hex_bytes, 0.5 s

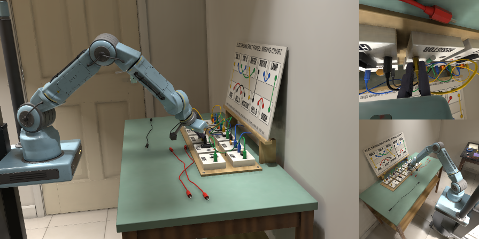R 61 445 1442, 48 81 34, -58 0 82, 11. Base. Camera 1304, -1 25 97, 100 6 0

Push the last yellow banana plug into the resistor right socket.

8037FF805800800800FFF800800800
